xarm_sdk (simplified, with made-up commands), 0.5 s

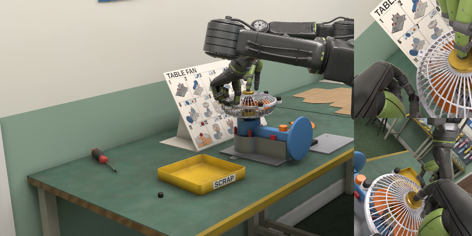R 530 -47 215, -5 17 -98, -31 93 18, 55, tips 15 -1 124, 15 95 125, 7 44 74, -10 40 66, -21 40 59. L 520 104 178, 1 -1 -100, -100 4 -1, 3, tips 18 -33 106, 18 -58 108, 7 -45 63, -10 -43 56, -22 -41 51. Base. Camera -454 1348 557, 67 -70 -25, -73 -68 -5
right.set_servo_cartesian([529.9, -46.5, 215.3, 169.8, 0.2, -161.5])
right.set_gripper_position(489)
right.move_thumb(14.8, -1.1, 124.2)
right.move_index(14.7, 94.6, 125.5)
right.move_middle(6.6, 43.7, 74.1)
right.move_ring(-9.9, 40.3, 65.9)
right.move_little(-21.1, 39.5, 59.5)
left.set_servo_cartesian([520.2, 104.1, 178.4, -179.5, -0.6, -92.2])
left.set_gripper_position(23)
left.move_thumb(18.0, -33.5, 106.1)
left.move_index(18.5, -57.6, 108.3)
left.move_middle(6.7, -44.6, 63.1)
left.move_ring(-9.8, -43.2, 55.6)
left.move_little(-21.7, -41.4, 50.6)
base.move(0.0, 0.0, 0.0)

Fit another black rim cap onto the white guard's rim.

right.set_servo_cartesian([530.4, -48.7, 203.1, 172.1, -0.2, -161.4])
right.set_gripper_position(357)
right.move_thumb(14.8, -1.0, 124.2)
right.move_index(15.9, 80.7, 126.9)
right.move_middle(6.6, 43.9, 73.6)
right.move_ring(-10.0, 41.1, 65.1)
right.move_little(-20.8, 39.5, 59.5)
left.set_servo_cartesian([519.4, 103.8, 172.6, -180.0, -0.5, -92.2])
left.set_gripper_position(0)
left.move_thumb(18.0, -38.0, 104.4)
left.move_index(19.4, -52.2, 105.0)
left.move_middle(6.7, -44.6, 63.0)
left.move_ring(-10.0, -42.6, 56.1)
left.move_little(-21.4, -41.5, 50.7)
